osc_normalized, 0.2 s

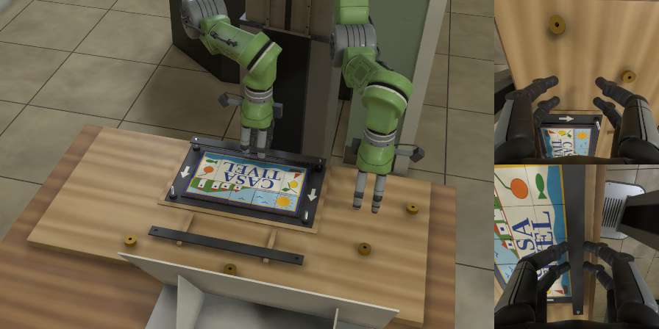R 326 75 54, 0 0 -100, -99 -14 0, 19, tips 18 -18 146, 18 17 146, -18 17 146, -18 -18 146. L 398 352 80, 0 0 -100, 99 14 0, 55, tips 19 36 147, 18 -36 147, -18 -36 147, -18 36 147. Base. Camera 1375 479 1004, -69 -28 -66, -38 92 1

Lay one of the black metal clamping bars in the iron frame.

[0.000, -0.001, -0.039, 0.000, 0.000, 0.000, 0.94, 0.000, 0.000, 0.000, 0.000, 0.000, 0.000, 0.000, 0.000, 0.000, 0.000, 0.000, 0.000, 0.000, 0.000, 0.000, 0.000, 0.000, 0.000, 0.13, 0.000, 0.000, 0.000, 0.000, 0.000, 0.000, 0.000, 0.000, 0.000, 0.000, 0.000, 0.000, 0.000, 0.000, 0.000]
